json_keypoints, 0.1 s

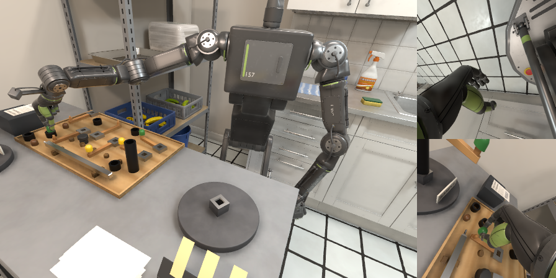R 367 -737 928, -1 -3 -100, -32 -95 3, 5, tips 16 33 124, 15 61 125, 7 45 63, -10 43 56, -22 42 51. L 44 282 462, -87 5 -50, -47 -40 79, 50, tips 15 -14 125, 21 -79 126, 4 -80 125, -12 -80 122, -28 -82 109. Base. Camera 928 -41 1327, -85 -15 -51, -21 97 7
{"right": {"points": [368.7, -733.5, 1047.9, 371.5, -724.8, 927.6, 363.4, -748.6, 928.3], "thumb": [15.5, 33.0, 124.0], "index": [15.4, 61.3, 125.0], "middle": [6.9, 45.0, 62.8], "ring": [-9.9, 42.5, 55.8], "little": [-21.7, 41.6, 51.0]}, "left": {"points": [147.9, 276.2, 521.4, 27.3, 267.9, 489.6, 60.2, 295.6, 434.5], "thumb": [15.0, -14.5, 124.6], "index": [21.0, -79.2, 125.6], "middle": [4.0, -79.6, 125.3], "ring": [-12.4, -79.6, 121.7], "little": [-27.6, -82.1, 109.5]}, "base": [0.0, 0.0, 0.000]}

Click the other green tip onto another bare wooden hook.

{"right": {"points": [370.7, -729.7, 1044.3, 372.6, -723.3, 924.0, 366.2, -742.3, 924.6], "thumb": [20.3, 69.0, 106.0], "index": [22.1, 27.7, 107.1], "middle": [6.9, 45.0, 62.7], "ring": [-10.0, 42.8, 55.5], "little": [-21.3, 41.6, 51.0]}, "left": {"points": [147.9, 276.4, 521.4, 27.4, 268.1, 489.4, 60.2, 295.5, 434.4], "thumb": [15.5, -13.9, 124.2], "index": [21.0, -79.3, 125.6], "middle": [4.1, -78.9, 125.4], "ring": [-12.4, -79.5, 121.7], "little": [-27.5, -82.0, 109.5]}}
